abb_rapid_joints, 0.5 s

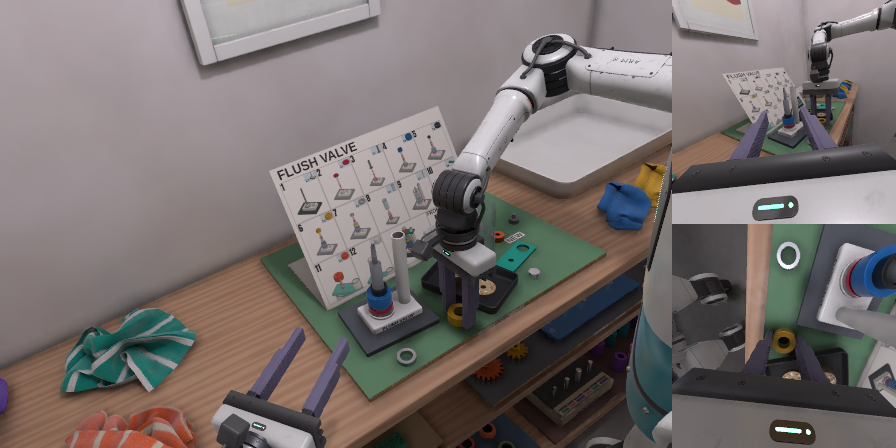R joints 92 24 -112 105 -93 69 18, 403 -79 34, 0 0 -100, 89 -45 0, 42. L joints 55 59 -79 74 -2 68 -116, 503 191 176, 15 -99 0, -99 -15 0, 60. Torso joints 354. Base. Camera 163 523 682, 53 -65 -55, -83 -54 -15
T_ROB_R: MoveAbsJ [92.4,24.3,-112.3,105.1,-93.4,69.0,18.0], vmax, fine, tool0;
T_ROB_R: g_MoveTo 42.0;
T_ROB_L: MoveAbsJ [55.1,59.5,-79.4,73.8,-1.8,68.3,-115.6], vmax, fine, tool0;
T_ROB_L: g_MoveTo 59.9;
Set_torso [353.6];
Set_base [0.0,0.0,0.0];

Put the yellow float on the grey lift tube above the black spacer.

T_ROB_R: MoveAbsJ [101.2,24.7,-104.4,109.3,-83.4,77.6,21.1], vmax, fine, tool0;
T_ROB_R: g_MoveTo 40.4;
T_ROB_L: MoveAbsJ [55.1,59.4,-79.4,73.7,-1.8,68.4,-115.6], vmax, fine, tool0;
Set_base [-0.1,0.0,0.0];
